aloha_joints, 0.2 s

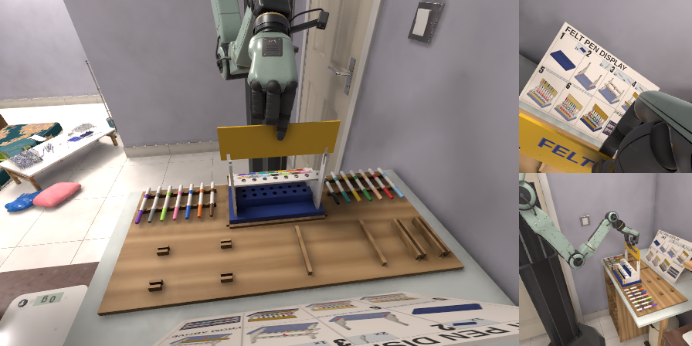R joints -81 19 113 -15 -94 18, 207 566 263, 2 4 -100, 55 83 5, 0, tips 19 45 149, 22 64 151, 8 53 78, -13 51 69. Torso joints 788. Base. Camera 453 913 489, -39 -68 -62, -86 51 -1
[-1.413, 0.327, 1.966, -0.265, -1.640, 0.321, 0.00, 0.019, 0.045, 0.149, 0.022, 0.064, 0.151, 0.008, 0.053, 0.078, -0.013, 0.051, 0.069, 0.788, 0.000, 0.000, 0.000]

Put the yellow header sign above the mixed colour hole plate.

[-1.415, 0.327, 1.958, -0.262, -1.640, 0.326, 0.00, 0.021, 0.054, 0.147, 0.024, 0.055, 0.149, 0.008, 0.053, 0.078, -0.013, 0.050, 0.070, 0.788, 0.000, 0.000, 0.000]
